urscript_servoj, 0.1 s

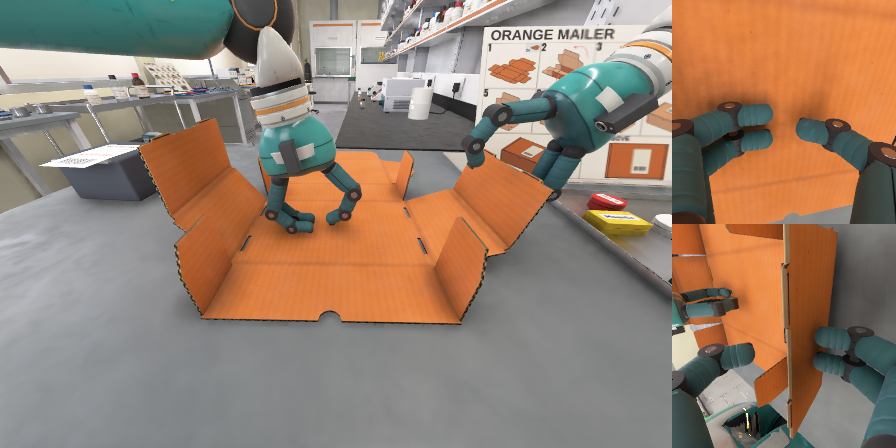R joints 69 77 -68 101 -53 52 -68, 459 -184 76, 2 69 -72, 0 -72 -69, 46, tips 0 -32 129, 12 31 131, -12 31 131. L joints 79 39 -69 94 -100 75 -22, 466 20 5, 2 -22 -98, -2 -98 22, 17, tips 0 18 129, 12 -16 130, -12 -16 130. Torso joints 473. Base. Head 0 34. Camera 195 0 193, 83 0 -56, 0 -100 0
servoj([1.2019, 1.3394, -1.1854, 1.7624, -0.9171, 0.9055, -1.1881]) # right
rq_move(163) # right
set_thumb([0.000, -0.032, 0.129]) # right
set_index([0.012, 0.031, 0.131]) # right
set_middle([-0.012, 0.031, 0.131]) # right
servoj([1.3767, 0.6777, -1.2066, 1.6384, -1.7458, 1.3091, -0.3772]) # left
rq_move(220) # left
set_thumb([0.000, 0.018, 0.129]) # left
set_index([0.012, -0.016, 0.130]) # left
set_middle([-0.012, -0.016, 0.130]) # left
set_torso([0.473])
set_base([0.000, 0.000, 0.0000])
set_head([-0.0014, 0.6004])

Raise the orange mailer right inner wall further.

servoj([1.3093, 1.3299, -1.2119, 1.8128, -0.9343, 0.8987, -1.0683]) # right
rq_move(165) # right
set_index([0.012, 0.030, 0.131]) # right
set_middle([-0.012, 0.030, 0.131]) # right
servoj([1.3670, 0.6799, -1.2072, 1.6386, -1.7530, 1.2934, -0.3822]) # left
rq_move(214) # left
set_index([0.012, -0.019, 0.132]) # left
set_middle([-0.012, -0.020, 0.134]) # left
set_torso([0.472])
set_head([0.0007, 0.5989])
